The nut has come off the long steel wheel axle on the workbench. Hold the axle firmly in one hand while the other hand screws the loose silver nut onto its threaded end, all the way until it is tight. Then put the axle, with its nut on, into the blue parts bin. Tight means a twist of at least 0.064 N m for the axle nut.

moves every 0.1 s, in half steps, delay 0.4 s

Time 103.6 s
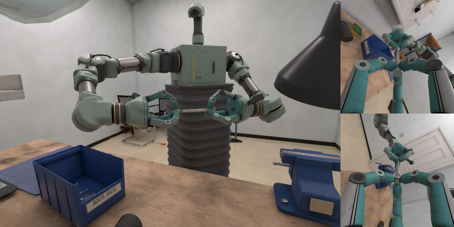C512 R504524375597504524522443421016t500484633i513508633m486508632e426488421 L527524381403497476503400501004t500511632i509495632m492497632e617541456

R499496503i500499500
R484490499498500501500
R471484496490500503500t500498500i501501500m498501500 Lt500484487i477510479m518512482
R471474496463496511500
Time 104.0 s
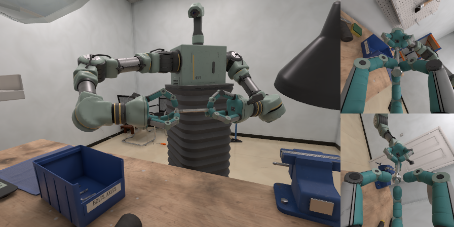C512 R504524375597504524522444420026t500479633i518511633m482511632e426488421 L527524381403497476503400501005t500510631i513499633m494494632e617541456

R479468499433490521500
R492462502410482530500i501500500 Li476510479m517513482
R500460504405476532500
R506460504405470532500
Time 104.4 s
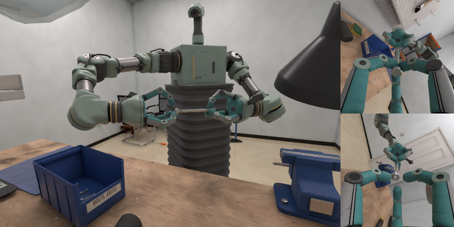C512 R501523374597506524523441422027t500478633i518511633m481511632e426487421 L527524381403497476503400501005t500510631i512499633m494494632e617541456

R511460504407464533500 Li476509478m517514482
R516464506410456534500
R521468508415450536500
R528474511420442536500e523454478 Li475508478
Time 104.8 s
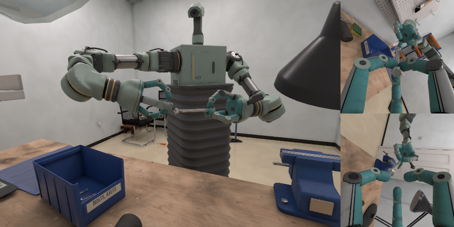C512 R499518374591534524541417463029t500477633i519511633m480512632e422481425 L527524381403497476503400501005t500510631i512499633m494494632e617541456

R530482512423438539500
R534490515430432538500
R534494515435428540500
R536498514442424541500 Li474507477m516515482
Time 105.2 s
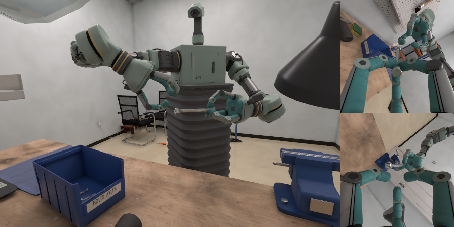C512 R501513375575563520559423522029t500477633i519511633m480512632e422474425 L527524381403497476503400501005t500510631i512499633m494494632e617541456

R536500514447420543500
R536504514455416546500
R534508515461414548500
R529514515468412549500e587442454
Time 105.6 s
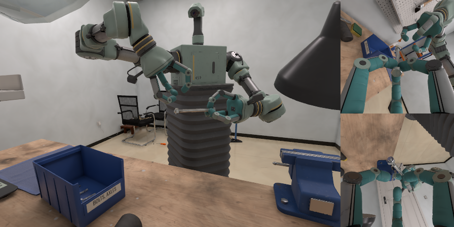C512 R506512376551585514553456573030t500477633i519511633m480512632e427467421 L527524381403497476503400501004t500510631i512499633m494494632e617541456

R526518512476414547500e587442460
R518524509485432538500
R510528506491454527500 Li476507477m518515481
R503522505495476513500
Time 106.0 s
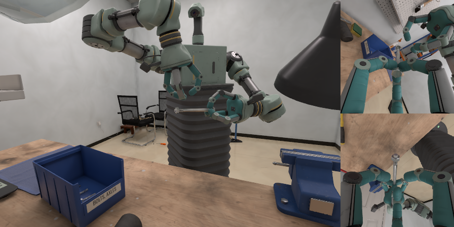C512 R511514378520598507516490598030t500477633i519511633m480512632e438458413 L527524381403497476503400501004t500510631i510497633m492495632e617541456

hold
hold
R502498504
hold
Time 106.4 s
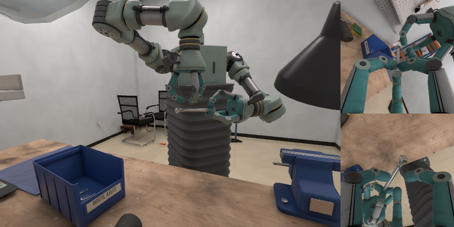C512 R513519379497600500478499598030t500477633i519511633m480512632e450450408 L528524381403497476503400501004t500510631i510497632m492495632e617541456

hold
hold
R502506504
R504518503498498501500
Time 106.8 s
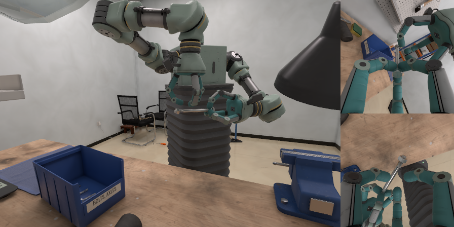C512 R512520379496600500476499597030t500477633i519511633m480512632e451450407 L527524381403497476503400501004t500510631i509496632m491495632e617541456

R504526503
R504526503498496501500
R504518503 Lt501485488i477508479
hold
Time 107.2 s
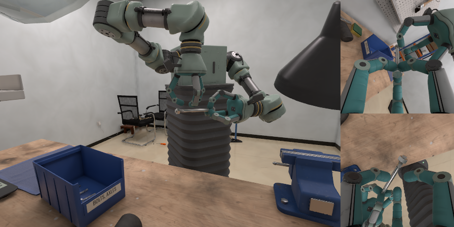C512 R513521379496600500476499597030t500477633i519511633m480512632e451450407 L527524381403497476503400501004t500510631i509496632m491495632e617541456

hold
Rt500505500i496498500m503498500
Rt500506500m504498500
Ri495497500m504498500
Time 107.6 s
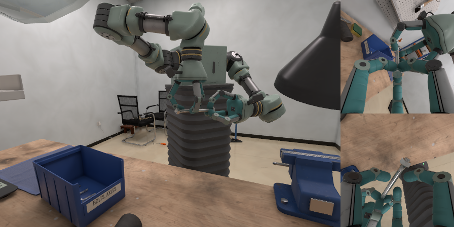C512 R513525378495600499474500597030t500477633i519511633m480512632e452453406 L527525381403497476503400501004t500510631i509496632m491495632e617541456

Rt500504500i495497500m504497500
Rt500504500i495497500m504497500 Li479510479m522512480
Rt500499500i495497500m504497500
Ri495497499m504498500
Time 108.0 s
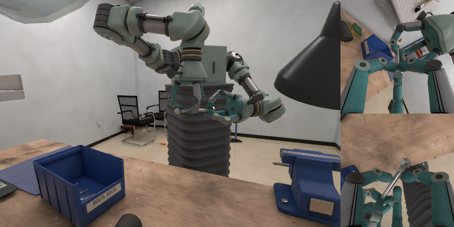C512 R513525378495600499474500597022t500482633i516509633m483510632e452453406 L527524381403497476503400501004t500510631i508495632m490496633e617541456

Ri495497499m504498500
Ri495497499m504498500
Ri500499500m504498500
Ri501500500m504498500
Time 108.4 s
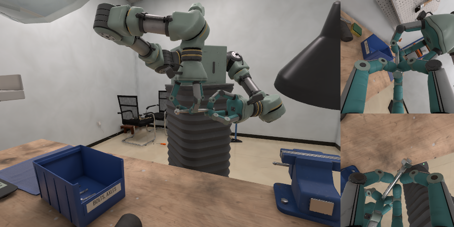C512 R513525378495600499474500597014t500483633i511506633m487507633e452453406 L527525381403497476503400501004t500510631i508494632m490497633e617541456

Ri502501500m504497500
Rm505497500 Lm523511479
Rt500508496i491495494m508495493
Rt500515491i483490486m515491485
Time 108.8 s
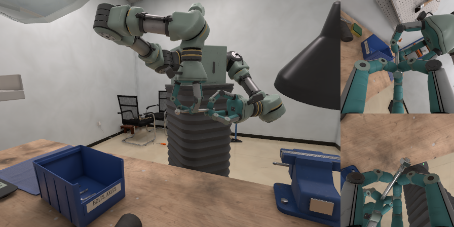C512 R513525378495600499474500597009t500482633i508504633m491505633e452453406 L527524381403497476503400501004t500510631i508494632m490497633e617541456

Rt500519486i478487478m519488477
Rt500517488i480488480m518489479
Ri480488481m518488480
Rt500515491i481488482m518489482
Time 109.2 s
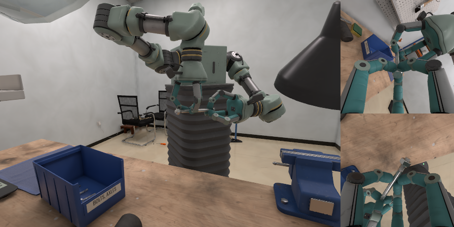C512 R513525378495600499474500597005t500483633i507504632m495504632e452453406 L527524381403497476503400501004t500510631i508494632m490496633e617541456

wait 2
Lt500486489i479511479m523510479
Lt500489492i484509485m519508485
Lt500496498i494503496m507503496
Lt500501500i500499500m499500500
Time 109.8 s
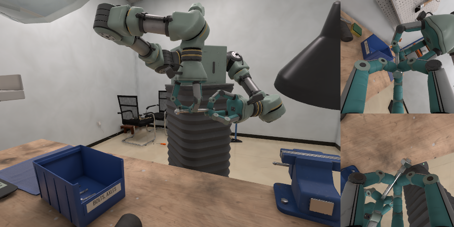C512 R513525378495600499474500597003t500486631i506505632m495504632e452453406 L527524381403497476503400501004t500510631i508494632m490496633e617541456

Lt500502500i502499500m498499500
Lt500503500i503498500m497499500
Lt500504500i503498500m497498500
Lt500512501i510494500m490493500
Rm518488481 Lt500510500i509496500m492494499
Lm495495500
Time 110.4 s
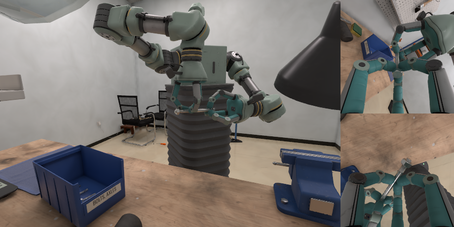C512 R513525378495600499474500597003t500486631i506505632m495504632e452453406 L527524381403497476503400501008t500512632i509493632m488495633e617541456

hold
Rt500515490
hold
L504496505t500500501
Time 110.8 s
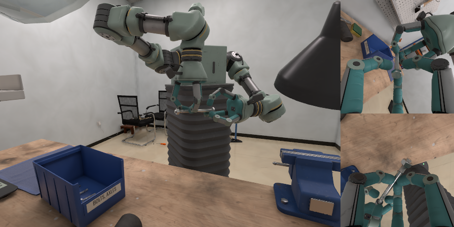C512 R513525378495600499474500597003t500486631i506505632m495504632e452453406 L527524381403497476503400501027t500522632i518489632m481490632e617541456

L514498507
R499496503 L528498511
R484496499 L540498514
R462496494 L551498518t500504500i504498501m496498500
R433500490500504500500 L560500520t500509501i509495502m491495501
R409504490500510500500 L568502521t500509501
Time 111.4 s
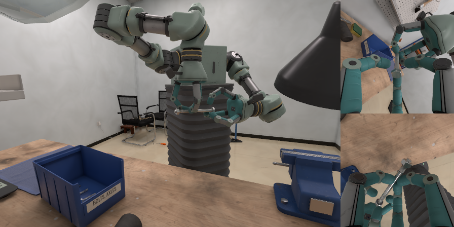C512 R513525378495600499474500597003t500486631i506505632m495504632e452453406 L528524381403497476503400501030t500523633i519489632m480488633e617541457

R387508492499522498500 L568500521
R372512492499534498500 L559498521
R362516495499544498500 L540498514
R360516494499546498500
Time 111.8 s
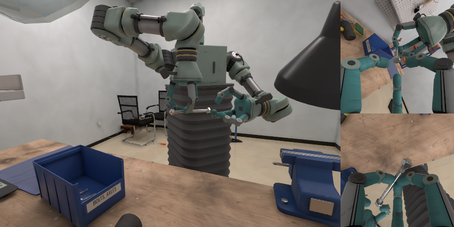C512 R506526377495600499475500597003t500486631i506505632m495504632e444454409 L537525383403497476503400501041t500529634i524486633m475486633e625542461

R361518496499548498500
R360518494497546499500
R361518496499548498500
R361516496499548498500
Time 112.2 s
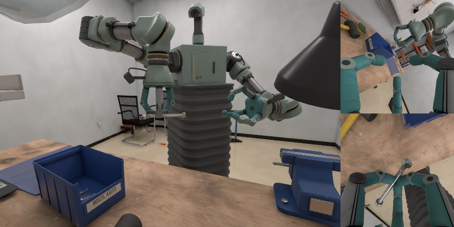C512 R483528375497600500495500600002t500486631i506505632m495504632e429461420 L546525386403497476503400501050t500533634i528484634m472484634e631542464

R361516496499548498500
R362520495499546498500
R374538496500542500500
R392560496500536500500
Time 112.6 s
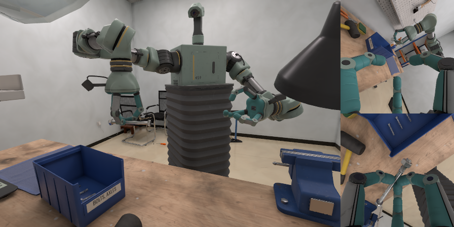C512 R459532373498600500524501597002t500486631i506505632m495504632e417468432 L547525386403497476503400501050t500533634i528484634m472484634e631542464

R428572499500524500500
R465566501
R490542503
R502518504
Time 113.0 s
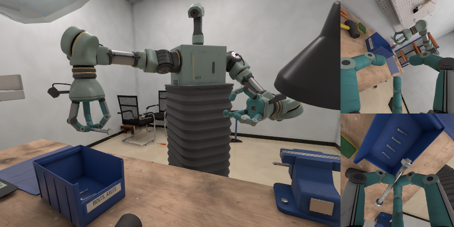C512 R435538372500600500549500587002t500486631i506505632m495504632e412474439 L547525386403497476503400501050t500533634i528484634m472484634e631542464

hold
R502496504498500501500
hold
hold
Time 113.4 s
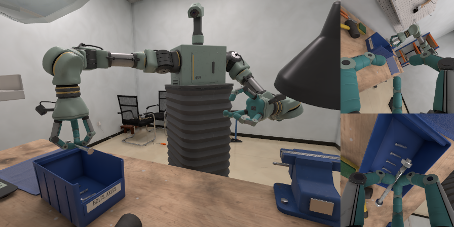C512 R428549371500600501556499583002t500486631i506505632m495504632e412476439 L547525386403497476503400501050t500533634i528484634m472484634e631542464

hold
L502498504
R504494503 L504498503
hold
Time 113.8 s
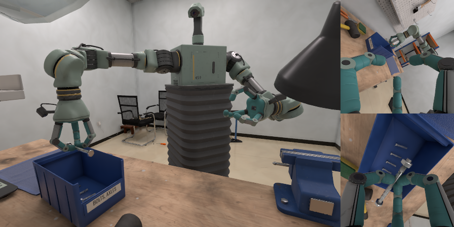C512 R428549371500600500556500583002t500486631i506505632m495504632e412476439 L547525386403497476503400501050t500533634i528484634m472484634e631542464

hold
hold
R514526498
R523560493500498500500
R523590493
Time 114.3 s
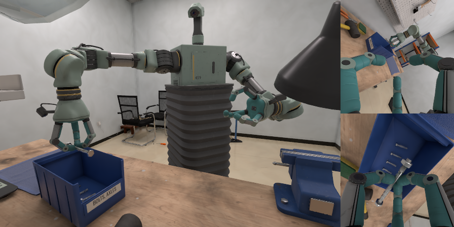C512 R428549371500600500556500583002t500486631i506505632m495504632e412476439 L547525386403497476503400501050t500533634i528484634m472484634e631542464

R516600497 L501498502
R507604501
R502602504t500515489i480487480m519488479
R502586504
R502566504t500516489i479487479
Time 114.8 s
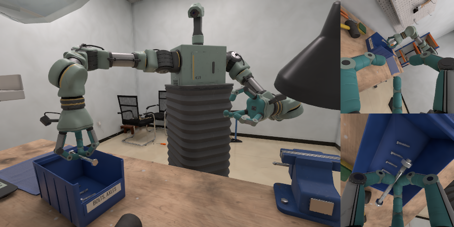C512 R432560370500600500555500584002t500486631i506505632m495504632e415477434 L547525386403497476503400501050t500533634i528484634m472484634e631542464

R502536504
hold
Rm520487478
hold
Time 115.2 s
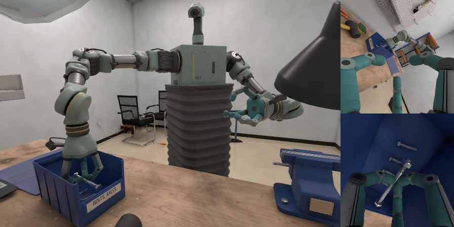C512 R432577370500600501555500584002t500486631i506504632m495504632e419482429 L547525386403497476503400501050t500533634i528484634m472484634e631542464

hold
R502498504
R502502504
R502506504
R502508504
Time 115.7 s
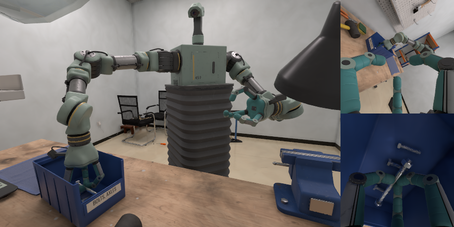C512 R432581370500600500555500584002t500486631i506504632m495504632e420483428 L547525386403497476503400501050t500533634i528484634m472484634e631542464

R502510504
R502510504
R501510502
R502510504
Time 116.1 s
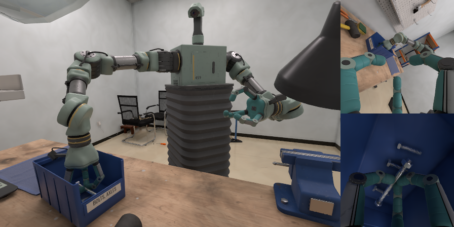C512 R432582370500600500555500584002t500486631i506504632m495504632e420483428 L547526386403497476503400501050t500533634i528484634m472484634e631542464

R502510504
R502496504
hold
hold
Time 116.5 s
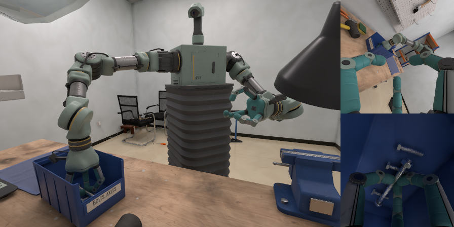C512 R432585370500600500555500584002t500486631i506504632m495504632e421485427 L547526386403497476503400501050t500533634i528484634m472484634e631542464

hold
hold
hold
Rt500514490i481488481m518489481
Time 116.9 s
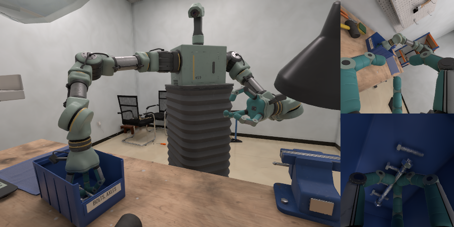C512 R432585370500600500555500584002t500486631i505504632m495504632e421485427 L547526386403497476503400501050t500533634i528484634m472484634e631542464

Rt500507496i491494493m509494493
Rt500499500i499500500m501500500
Rt500498500i501501500m499501500
Rt500497500i502501500m498501500
Rt500497499i503502499m497501499
Rt500495500i508504500m492504499
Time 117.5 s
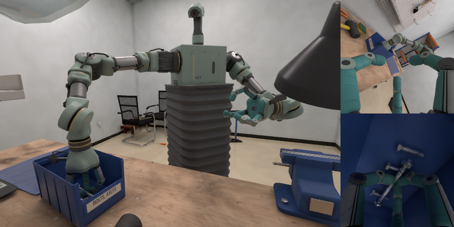C512 R432585370500600500555500584003t500486632i505504632m495504632e421485427 L547525386403497476503400501050t500533634i528484634m472484634e631542464

Rt500495500m491504499
Rt500499501i506502501m493503501
Rt500503501m497501501
hold
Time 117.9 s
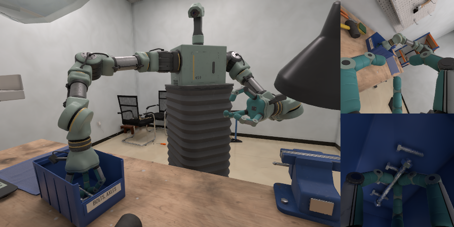C512 R432585370500600500555500584012t500481632i509507632m491506632e421485427 L547526386403497476503400501050t500533634i528484634m472484634e631542464

R502488504
R502476504
R502446504
R502414504
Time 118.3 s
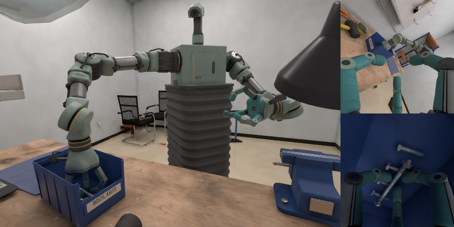C512 R432585370500600500555500584021t500481633i515509633m485509633e421485427 L547525386403497476503400501050t500533634i528484634m472484634e631542464

R502386504
R502372504t500499500i502501500m499501500
R502366504t500490500i509505500m491505500
R502364504
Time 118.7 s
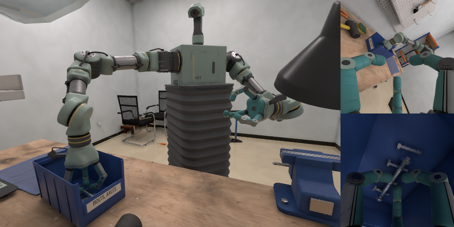C512 R432580370500600500555500584020t500482633i515509633m485509633e420483428 L547526386403497476503400501050t500533634i528484634m472484634e631542464

R502364504
R501364502
R502380504
R502402504
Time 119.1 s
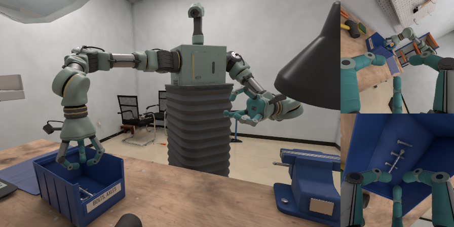C512 R432556370500600500555500584034t500475633i521512633m479512633e414477436 L547525386403497476503400501050t500533634i528484634m472484634e631542464

R502438504
R502468504
hold
hold
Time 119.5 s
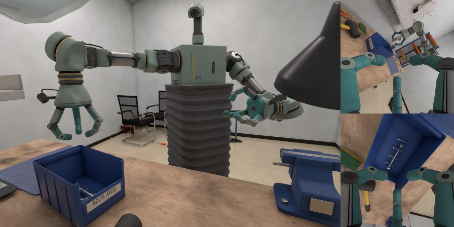C512 R432535370500600499555500584040t500472633i524514633m476514633e413474439 L547526386403497476503400501050t500533634i528484634m472484634e631542464

hold
R502496504
hold
hold
